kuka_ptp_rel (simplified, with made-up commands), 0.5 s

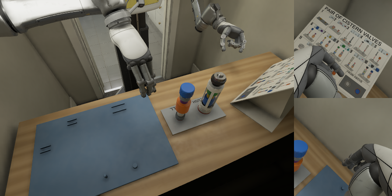R joints 69 59 -71 143 44 -87 88, 521 -110 277, 0 0 -100, 98 20 0, 104, tips 9 -10 133, 24 110 136, 7 113 135, -11 113 132. L joints -42 41 -9 134 -39 -30 148, 388 374 165, 78 -48 -41, -52 -85 0, 36, tips 13 -15 134, 16 -87 136, 7 -47 80, -11 -44 71. Torso joints 784. Base. Camera 845 -191 600, -59 18 -79, 33 94 -3

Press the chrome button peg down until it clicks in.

END
